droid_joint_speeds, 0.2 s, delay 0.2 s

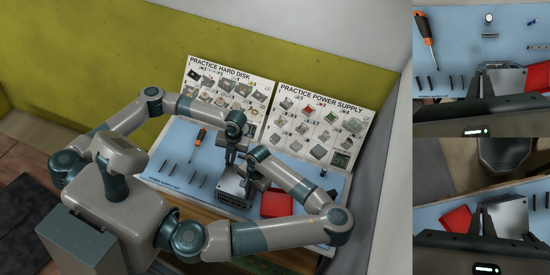R joints 101 58 -103 131 92 -83 -94, 457 -278 110, 0 0 -100, 24 97 0, 8. L joints 86 -1 -84 85 85 -95 101, 557 -133 110, 0 0 -100, 26 -97 0, 8. Torso joints 653. Base. Camera -365 -507 1496, 55 29 -78, 51 -86 4

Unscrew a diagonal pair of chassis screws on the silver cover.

[0.08, -0.02, -0.10, 0.02, -0.01, 0.04, 1.69, 0.82, 0.04, -0.01, -0.05, 0.01, 0.01, 0.02, -1.60, 0.82, 0.001, 0.000, 0.000, 0.00]
